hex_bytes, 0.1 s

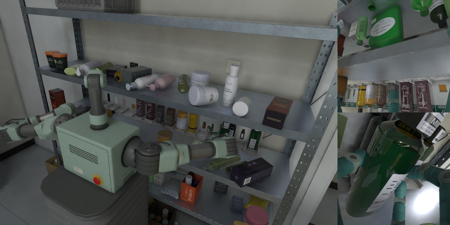R 401 692 1108, 81 0 59, 59 0 -81, 48, tips 0 -47 146, 13 20 141, -14 20 141. L -459 740 1141, 43 85 30, -85 27 46, 142, tips 0 82 147, 71 -41 147, -71 -41 147. Base. Camera 1766, 2 44 90, 100 -5 0

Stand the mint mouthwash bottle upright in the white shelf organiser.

7E87FE8027FE81A7EFC5B800800800800800800800800800800800800800800800000800800800800800800800800800800800800
